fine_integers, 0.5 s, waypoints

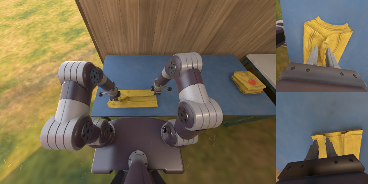R 415 -151 54, 22 0 -98, -98 1 -22, 26. L 349 178 63, 12 0 -99, 99 1 12, 28. Base. Head 0 60. Camera 9 0 758, 50 0 -87, 0 -100 0
41462,-15055,5355,-20996,21111,-2354,2639,34906,17791,6273,21501,21654,1291,2772,0,0,0,2,10468

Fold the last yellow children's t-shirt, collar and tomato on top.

40460,-14136,6720,-21543,21672,-1318,5339,35127,17650,7898,21769,21922,749,4772,5,-1,-1,-2,10468
